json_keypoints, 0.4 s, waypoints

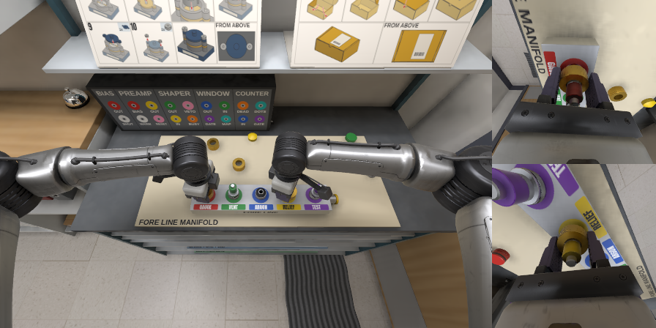R 460 -118 76, -7 -12 -99, -89 46 0, 42. L 456 120 79, 0 0 -100, 99 -16 0, 44. Base. Head 0 59. Camera 228 0 603, 52 0 -85, 0 -100 0
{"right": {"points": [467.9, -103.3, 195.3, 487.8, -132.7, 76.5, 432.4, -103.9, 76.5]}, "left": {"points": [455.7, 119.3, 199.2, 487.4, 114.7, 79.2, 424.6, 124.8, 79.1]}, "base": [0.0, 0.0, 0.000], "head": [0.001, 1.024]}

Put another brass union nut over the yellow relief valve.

{"right": {"points": [467.8, -103.6, 195.3, 494.4, -136.2, 76.5, 425.7, -100.4, 76.5]}, "left": {"points": [455.4, 119.2, 197.5, 482.1, 115.3, 77.6, 429.1, 123.9, 77.5]}, "base": [0.0, 0.2, 0.000], "head": [0.000, 1.024]}
